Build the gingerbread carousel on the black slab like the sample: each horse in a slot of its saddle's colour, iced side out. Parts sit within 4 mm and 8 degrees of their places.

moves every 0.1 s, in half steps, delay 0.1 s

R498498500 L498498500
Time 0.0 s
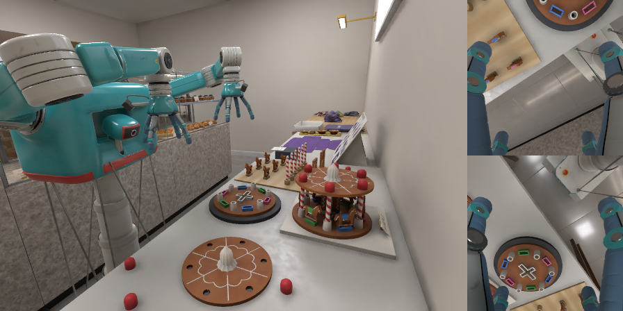C515 R448529417500600501527500596127t500427623i572500623m500572623r428500623e427486348 L498520473501600500472500404126t500573623i573500623m500427623r427500623e475478542

R498492500 L498490500
R498476500e505500503 L498476500e506502499
R498460500e505492503 L498460500e508494498
R498456500e505482503 L498456500e505484497
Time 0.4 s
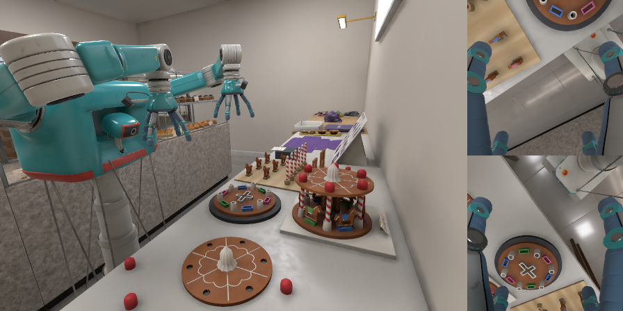C515 R448526417500600501527499596127t500427623i572500623m500572623r428500623e428486348 L498517473500600500473500404126t500573623i573500623m500427623r427500623e475478542

R496464501e503482504 L496462501e504484497
R498476500e503494504 L498476500e504496497
Re503504504 Le504506497
hold
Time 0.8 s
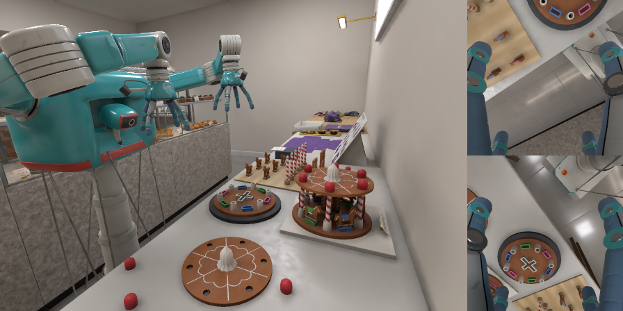C515 R448520417500600501527499596127t500427623i572500623m500572623r428500623e428483348 L498511473500600500473500404126t500573623i573500623m500427623r427500623e476475541

hold
hold
B501500499
B508500495
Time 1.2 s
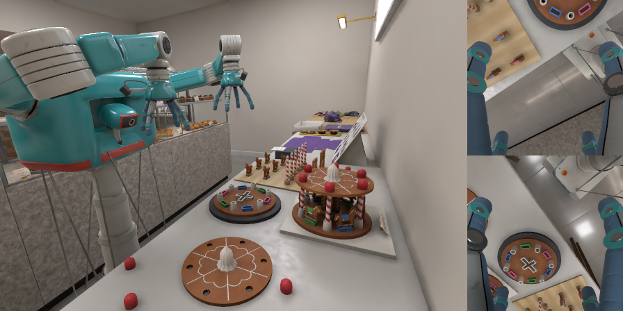C515 R448520417500600501527499596127t500427623i572500623m500572623r428500623e429484349 L498511473500600500473500404126t500573623i573500623m500427623r427500623e476476541

B522500485
R504500499 B536499473
R507502494 B548499465
B555498460
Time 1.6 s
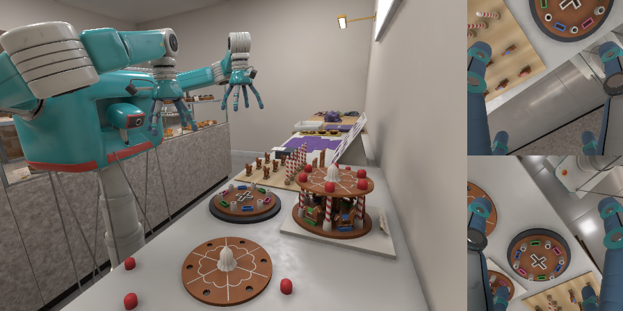C515 R457520410500600501532499595127t500427623i572500623m500572623r428500623e433483344 L509511464501600500468500405126t500573623i573500623m500427623r427500623e487476535

L500498500 B557497461
L500498498 B554496468
B546495479
B534494490
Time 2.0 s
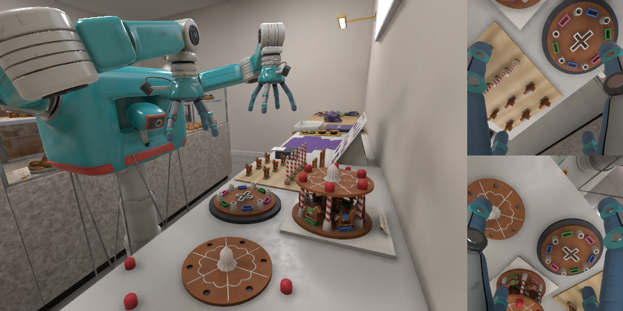C515 R473520393500600501544499590127t500427623i572500623m500572623r428500623e440483331 L532511439500600500456500410126t500573623i573500623m500427623r427500623e519476512

R493494506 L491494508 B519493505
L489492508
hold
hold
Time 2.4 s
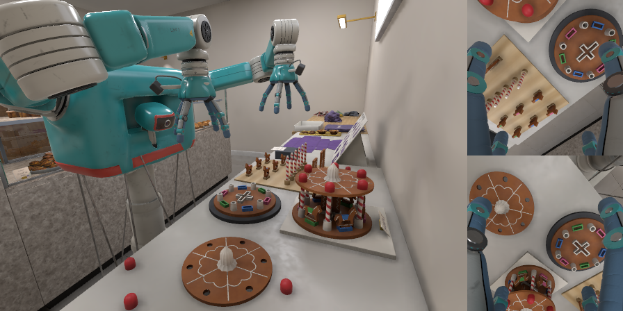C515 R478520390500600501545499589127t500427623i572500623m500572623r428500623e446483326 L538511436500600500455500411126t500573623i573500623m500427623r427500623e529476506

hold
hold
hold
hold
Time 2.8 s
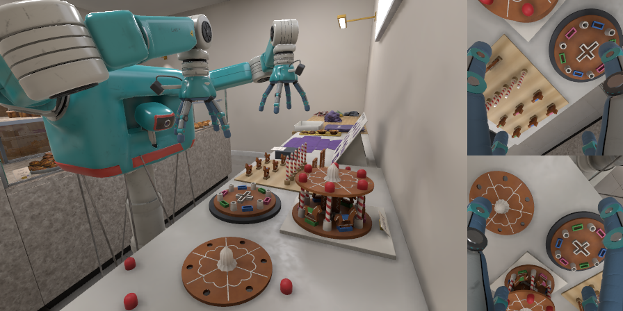C515 R479520389500600501545499590127t500427623i572500623m500572623r428500623e446483326 L538511436500600500455500411126t500573623i573500623m500427623r427500623e529476506

hold
R498498500
Lt500499500i499500500m500501500r501500500 B500500500
R492498491e490490492 L496506511500498500500t500491500i491500500m500509500r509500500
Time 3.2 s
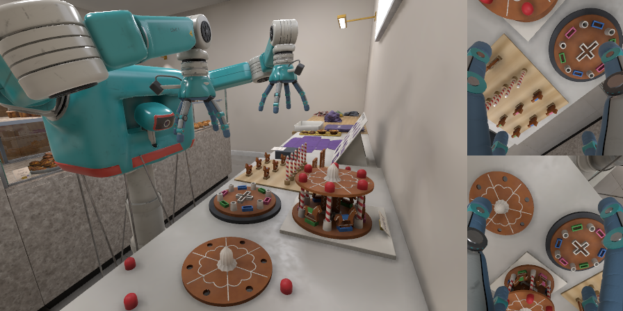C515 R478520390500600501545499589127t500427623i572500623m500572623r428500623e446483326 L538511436500600500455500411126t500573623i573500623m500427623r427500623e529476506

R482496473e470480473 L493520528500496500500t500488500i488500500m500512500r512500500e497494535
R470496451e450482457 L492538549500488500500t500489500i489500500m500511500r511500500e495500556
R458498433 L489554566500476500500t500491500i489500500m500511500r511500500e492512571
R451498422 L487564574500466500500t500494500i489500500m500511500r511500500
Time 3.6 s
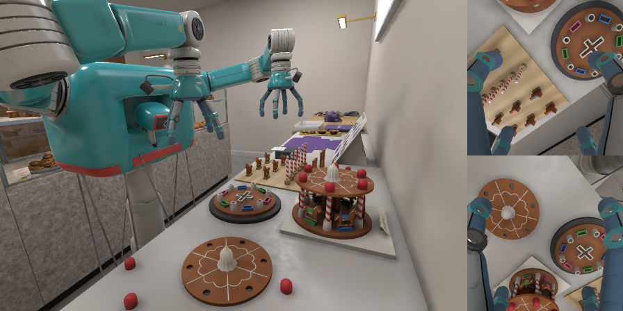C515 R474520382500600501545499590127t500427623i572500623m500572623r428500623e440480321 L537517443500600500461500408108t500561623i561500623m500439623r439500623e528476513

R448496417 L487566578500462500500t500495500i489500500m500511500r511500500
R450496416 L487566578500462502500t500495500i489500500m500511500r511500500
R451498420498500500500 L486566579500462502500t500494500i489500500m500511500r511500500
R458498433 L487566578500462500500t500493500i489500500m500511500r511500500
